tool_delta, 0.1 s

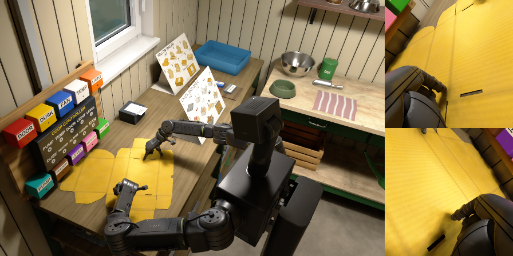R -135 1194 1182, 0 100 -1, -92 0 -39, 60, tips 13 -11 103, 13 88 104, 5 37 63, -9 34 56, -18 32 51. L -236 1195 913, 0 100 0, 51 0 -86, 60, tips 13 11 103, 13 -88 104, 5 -36 62, -9 -34 56, -18 -32 50. Base. Camera 1210, 4 64 77, 100 -6 0

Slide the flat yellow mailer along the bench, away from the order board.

R521492505501499508499t500500500i501501500m500500500r500500500l501500500 L493508504500500507501t500500500i500499500m500500500r500500500l500500500 B500500500
